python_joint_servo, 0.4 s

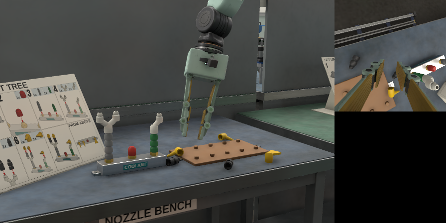R joints -55 51 102 47 24 39, 426 744 918, -16 30 -94, 46 86 20, 37. Torso joints 235. Base. Camera -731 1467 1263, 86 -47 -21, -48 -88 1
arm.servo_j([-0.960, 0.891, 1.788, 0.822, 0.425, 0.674])
arm.gripper.move(0.037)
torso.move(0.235)
base.move(0.000, 0.000, 0.000)

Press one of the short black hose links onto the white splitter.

arm.servo_j([-0.748, 0.985, 1.845, 1.203, 0.767, 0.275])
